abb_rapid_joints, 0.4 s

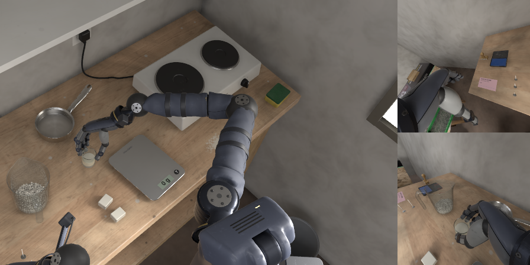R joints 85 109 -100 105 123 -35 1, 410 -491 125, 15 55 -82, 97 -26 0, 38, tips 15 21 124, 21 73 126, 4 73 126, -12 66 122, -27 69 110. L joints 111 18 -85 102 75 -94 83, 509 -10 318, 0 0 -100, -100 0 0, 96, tips 15 12 123, 21 -106 124, 4 -106 125, -13 -107 122, -28 -104 102. Torso joints 730. Camera 355 361 1468, -17 -58 -80, -98 2 20
T_ROB_R: MoveAbsJ [85.1,109.3,-100.0,105.2,123.3,-35.0,1.0], vmax, fine, tool0;
T_ROB_R: g_MoveTo 37.5;
T_ROB_R: Set_thumb [15.2,20.8,124.3];
T_ROB_R: Set_index [21.3,73.4,125.6];
T_ROB_R: Set_middle [4.4,73.3,125.6];
T_ROB_R: Set_ring [-12.2,66.0,121.6];
T_ROB_R: Set_little [-27.4,68.7,109.6];
T_ROB_L: MoveAbsJ [111.2,18.4,-84.6,102.5,75.5,-93.5,83.0], vmax, fine, tool0;
T_ROB_L: g_MoveTo 96.0;
T_ROB_L: Set_thumb [15.0,12.0,123.1];
T_ROB_L: Set_index [21.1,-105.6,124.2];
T_ROB_L: Set_middle [4.0,-106.2,125.3];
T_ROB_L: Set_ring [-12.6,-106.9,121.5];
T_ROB_L: Set_little [-28.1,-104.3,102.2];
Set_torso [730.2];

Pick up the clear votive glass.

T_ROB_R: MoveAbsJ [85.3,108.1,-99.5,101.7,124.0,-35.6,1.1], vmax, fine, tool0;
T_ROB_R: g_MoveTo 22.7;
T_ROB_R: Set_thumb [17.1,39.9,120.1];
T_ROB_R: Set_index [20.7,62.0,123.3];
T_ROB_R: Set_middle [4.7,65.3,123.5];
T_ROB_R: Set_ring [-12.2,65.9,121.7];
T_ROB_R: Set_little [-27.3,68.5,109.5];
